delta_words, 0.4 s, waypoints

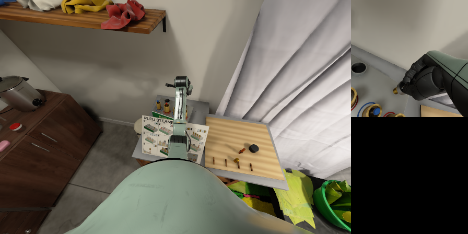R 76 651 674, 0 100 0, 40 0 91, 0, tips 20 47 148, 31 68 150, 8 62 149, -13 52 68. Base. Camera 1648, 2 80 60, 100 -2 0

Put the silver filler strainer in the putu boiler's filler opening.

R left 82 down 34 away 50 ccw 2t501508497i499495498m500499500r500499500 B500500500
